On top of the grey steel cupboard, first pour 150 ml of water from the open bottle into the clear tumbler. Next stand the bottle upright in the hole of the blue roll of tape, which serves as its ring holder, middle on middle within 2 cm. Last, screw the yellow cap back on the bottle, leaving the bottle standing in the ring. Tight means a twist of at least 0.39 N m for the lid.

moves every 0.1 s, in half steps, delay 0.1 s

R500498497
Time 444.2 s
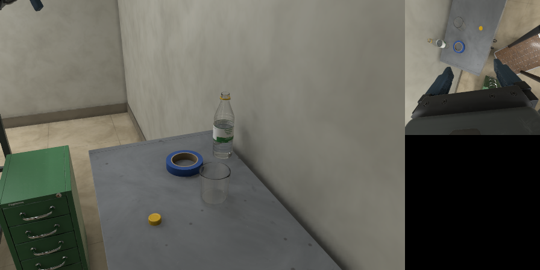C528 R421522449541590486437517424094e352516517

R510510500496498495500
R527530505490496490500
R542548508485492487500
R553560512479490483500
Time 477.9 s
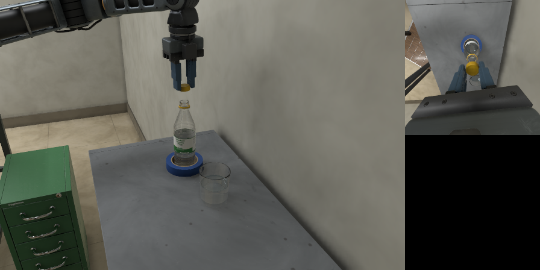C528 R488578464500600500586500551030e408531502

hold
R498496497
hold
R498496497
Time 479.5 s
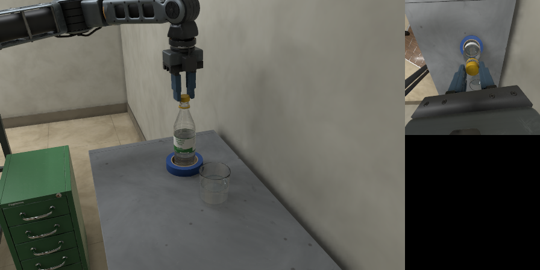C528 R488585464500600500586500551030e407535502

R498498497500494500500
R498500497500486500500
R499502498500480500500
R499504498500478500500
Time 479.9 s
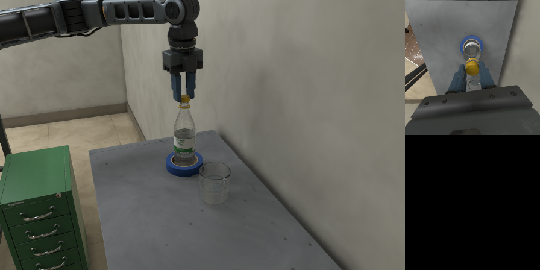C528 R488586464500600500584500554030e407536502

R499504498500478500500
R499502498500478500500
R497502500500482500500
R496504498
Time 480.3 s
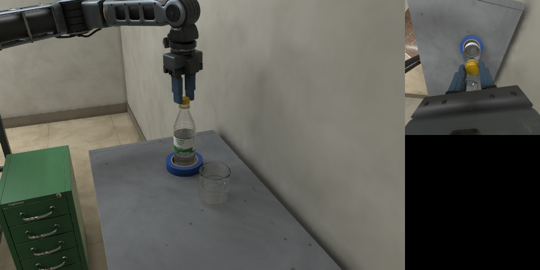C528 R488587464500600500573500569030e407536502

hold
R499500498
hold
hold
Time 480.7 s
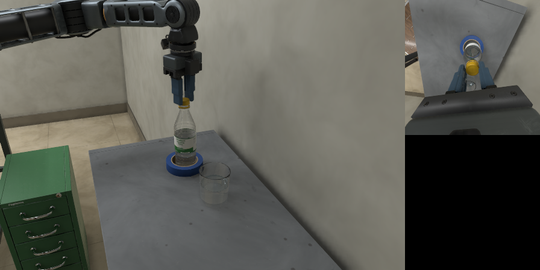C528 R488588464500600500570500571030e407536502

hold
R499502498500518500500
R499504498500552500500
R497506500501574502500
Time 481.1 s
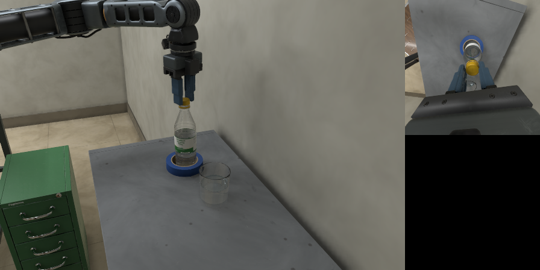C528 R488588464500600500571500570030e407536502

R496508498501582502500
R498508497501584502500
R498508497501584502500
R497508500501582502500
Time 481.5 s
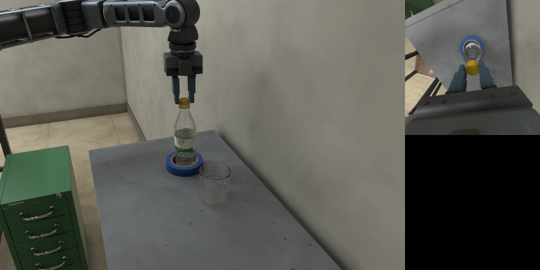C528 R488588464500600500599500515030e407536502

R496508498500582503500
R496508498500584503500
R496508498501584502500
R496508498501582502500
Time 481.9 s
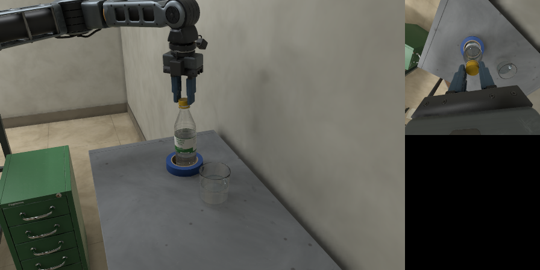C528 R488588464500600500592500462030e407536502

R496508498501582504500
R497510500501584504500
R497508500500584503500
R496508498501582502500
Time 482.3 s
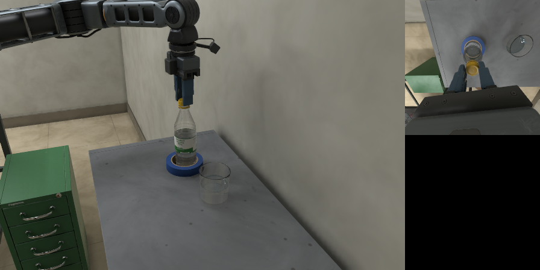C528 R488588464501600500545500411030e407536502

R496508498502582503500
R496510498502582503500
R497510500500582503500
R497508500500584503500
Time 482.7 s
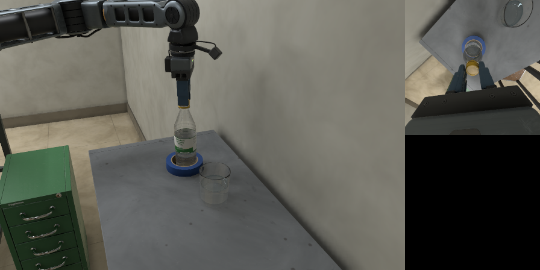C528 R488588464501600500485500401030e407536502

R496508498502584503500
R496508498502584503500
R496510498500582503500
R496510498500582503500
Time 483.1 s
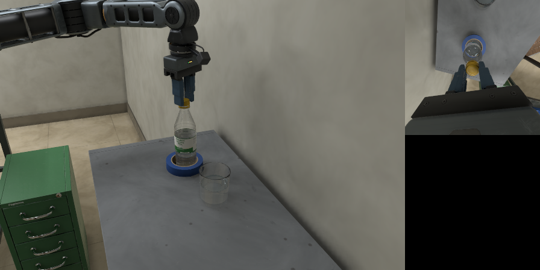C528 R488588464501600500429501429030e407536502

R496508498502584503500
R496508498501584504500
R497510500501582504500
R497508500501582502500
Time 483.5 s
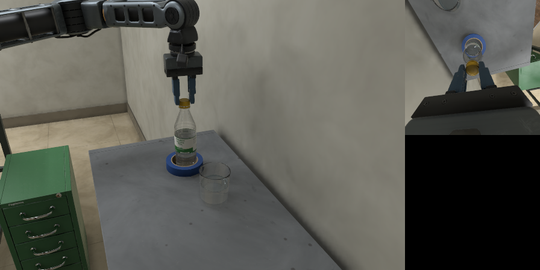C528 R488589464501600500401501484030e407536502

R494508499501582502500
R494508499502582503500
R497508500502558503500
R497508500500524503500
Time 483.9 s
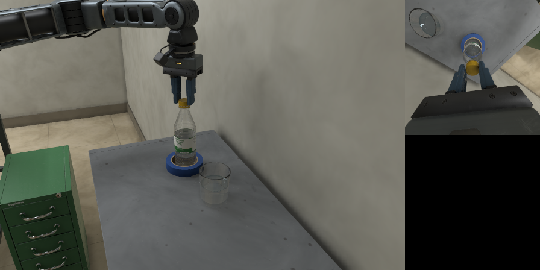C528 R488589464501600500407501537030e407536503

R497508500501506502500
hold
R499496498500500500500
R497498500
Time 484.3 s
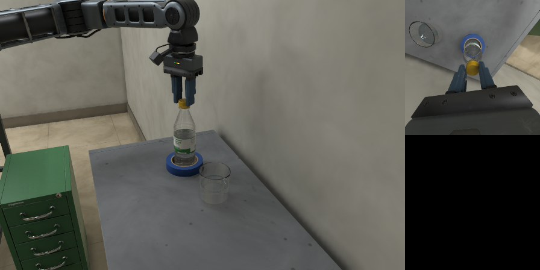C528 R488589464500600500416501554030e407536502

R497500500501500502513
hold
hold
hold
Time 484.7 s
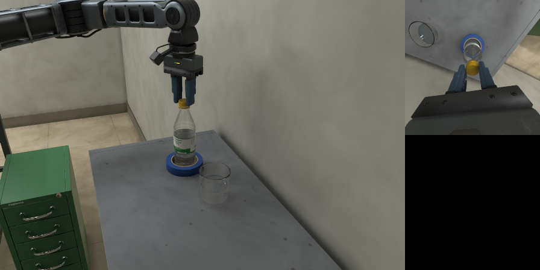C528 R488589464500600500415500553035e407536502

hold
R499484498
R498470497502500499480
R498472497
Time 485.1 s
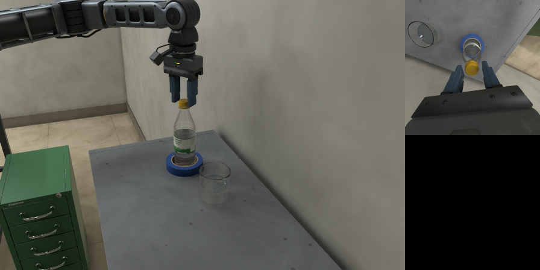C528 R488589464500600500415500553043e407536502

hold
hold
hold
hold
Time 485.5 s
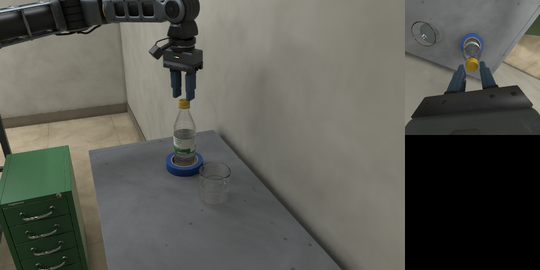C528 R488585464500600500415500553029e407534502

hold
R499500498
R499504498
R499506498
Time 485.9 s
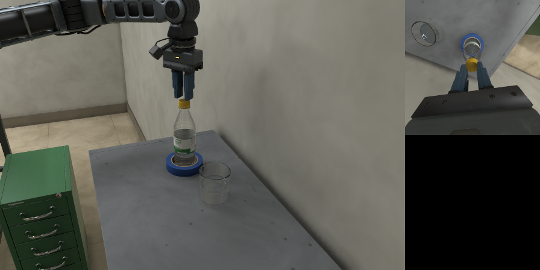C528 R488585464500600500415500553023e407534502

R496506498
R496508498
R499510498
R499514498
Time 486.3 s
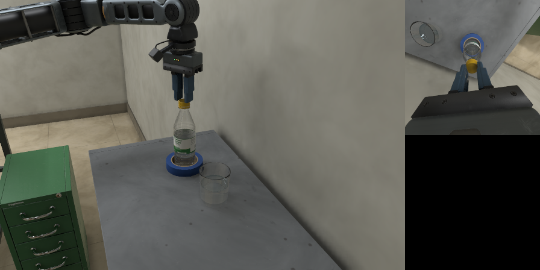C528 R488587464500600500415500553023e407535502

R497518500
R497520500
hold
hold
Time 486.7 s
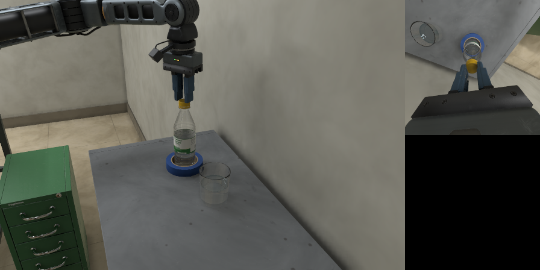C528 R488587464501600500415500553023e407535502

R499530498501504502500
R499538498501510502500
R499540498501518502500
R499540498501524504500
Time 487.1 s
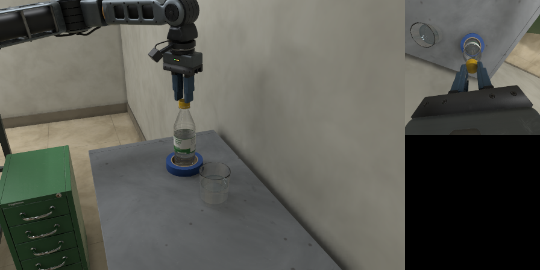C528 R488587464501600500417500556023e407535502

R499540498501526504500
R499540498501528502500
R499540498501528502500
R496540498501526502500
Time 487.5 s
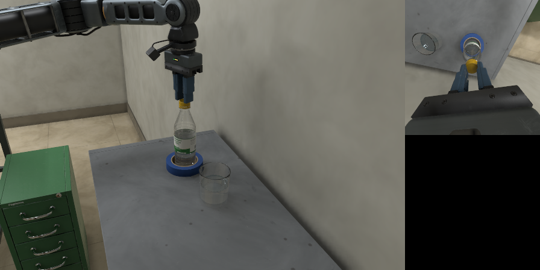C528 R488587464500600500429500570023e407535502

R496540498502516503500
R496540498502508503500
hold
hold
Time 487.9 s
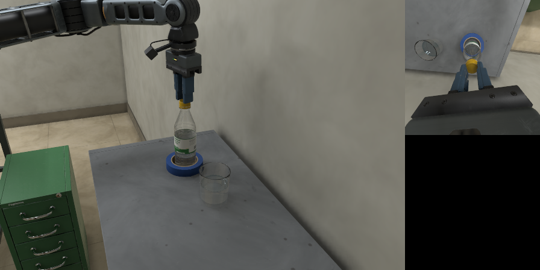C528 R488587464500600500437500578023e407535502

R497544500501506502500
R497548500501510502500
R497550500502516503500
R497550500501520504500
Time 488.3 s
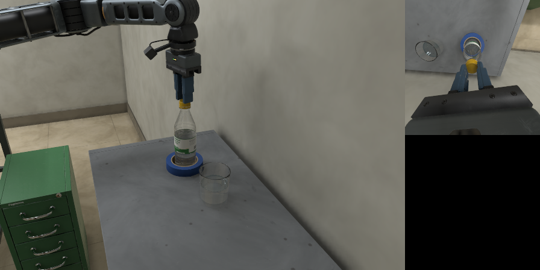C528 R488587464501600500440501580023e407535502

R497550500501522504500
R497550500502522503500
hold
hold
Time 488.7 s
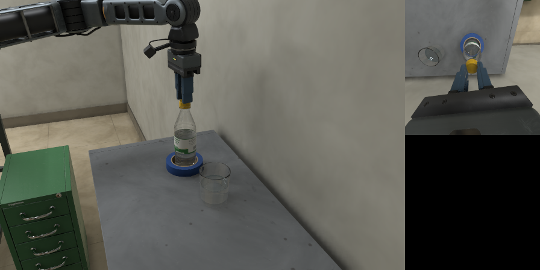C528 R488587464500600500451500587023e407535502

R494536499
R494524499
R494512499
R494498499
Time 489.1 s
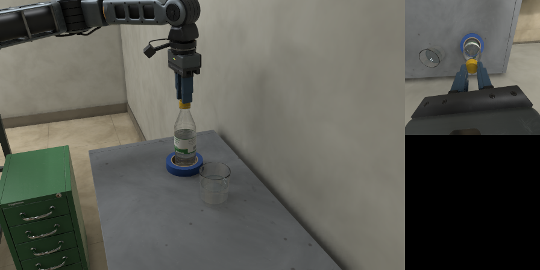C528 R488587464500600500452500588023e407535502

R492478496503502495500
R488456494504502489540
R474440490506502485540e468474518
R460440485506502482540e457476523
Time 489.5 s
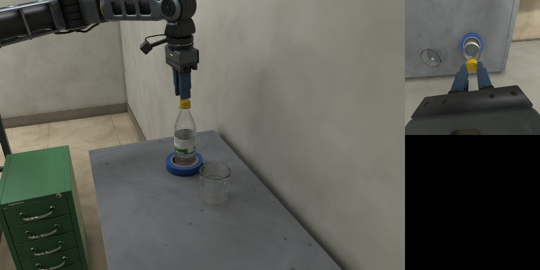C528 R487582464504600501453500588023e405532503

R451450483505500481540
R448462482506500482540
R455474485505500486540
R467480488503500490540
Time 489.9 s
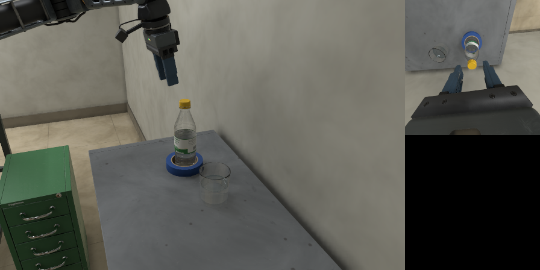C528 R477571461518598507454503589052e395527509

R482488494501500494533
hold
hold
hold
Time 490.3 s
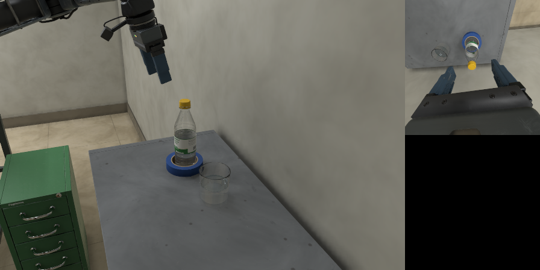C528 R473569460523597508454504589088e390525510

hold
hold
hold
hold
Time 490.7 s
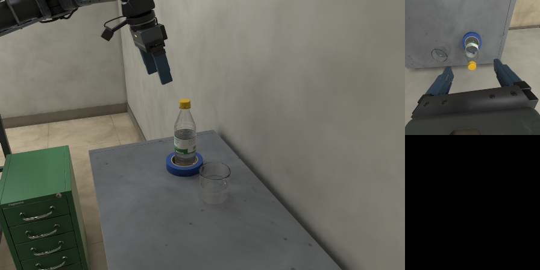C528 R473569460523597507454504589094e391526510

hold
hold
hold
hold
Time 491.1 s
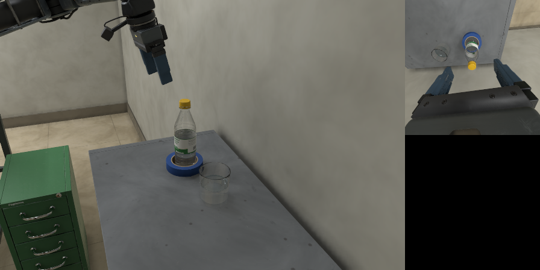C528 R473569459523597507454504589094e391526510

hold
hold
hold
hold
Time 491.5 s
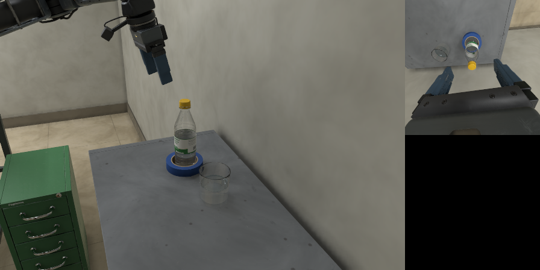C528 R473569459523597507454504589094e391526510

hold
hold
hold
hold
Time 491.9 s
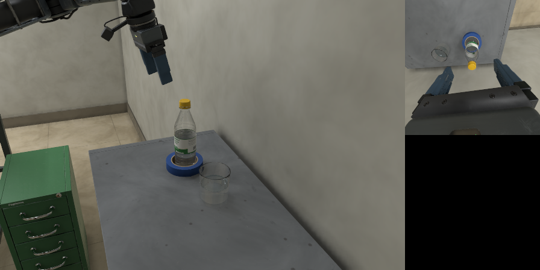C528 R473569459523597507454504589094e391526510

done
